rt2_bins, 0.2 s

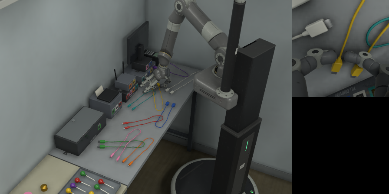R 574 5 4, 15 2 -99, 33 94 7, 12, tips 0 -19 157, 30 123 159, 0 17 160, -30 125 157. Base. Camera -971 1521 1523, 60 -54 -60, -66 -75 1

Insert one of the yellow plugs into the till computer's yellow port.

0 128 128 128 128 128 128 250 128 129 128 128 128 128 128 127 128 128 128 128 128 128 128
